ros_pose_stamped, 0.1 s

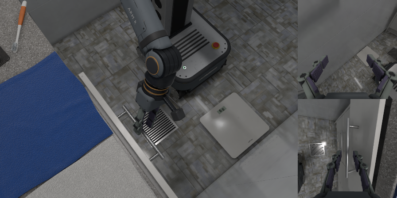R 402 -557 768, 18 -42 -89, 0 -91 42, 35. L 444 255 886, 69 -30 -66, -57 -78 -24, 106. Camera 576 -651 1459, -31 21 -93, 61 80 -3
right_pose: {position: {x: 0.4018, y: -0.5574, z: 0.7683}, orientation: {x: 0.972, y: 0.019, z: 0.087, w: 0.215}}
right_gripper: {position: 0.0348}
left_pose: {position: {x: 0.4439, y: 0.2547, z: 0.8857}, orientation: {x: 0.850, y: -0.329, z: 0.411, w: 0.019}}
left_gripper: {position: 0.1060}

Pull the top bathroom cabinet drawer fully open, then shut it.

right_pose: {position: {x: 0.4062, y: -0.5684, z: 0.7430}, orientation: {x: 0.972, y: 0.020, z: 0.086, w: 0.215}}
left_pose: {position: {x: 0.4439, y: 0.2547, z: 0.8855}, orientation: {x: 0.850, y: -0.329, z: 0.412, w: 0.020}}
